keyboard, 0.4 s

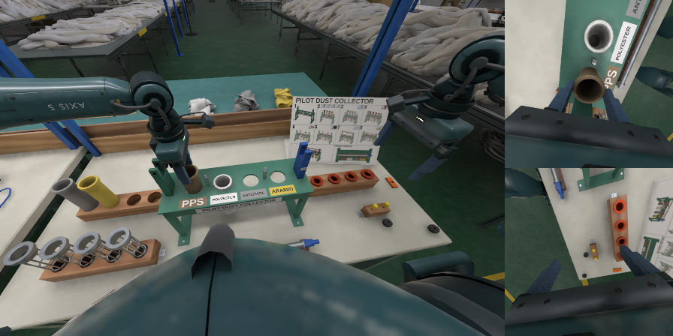R 351 288 294, 0 100 0, -16 0 99, 110. L -178 344 299, 0 100 1, 16 1 -99, 56. Base. Head -10 48. Camera 617, 0 74 67, 100 0 0

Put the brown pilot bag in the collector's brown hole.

L> f44 q1 x10
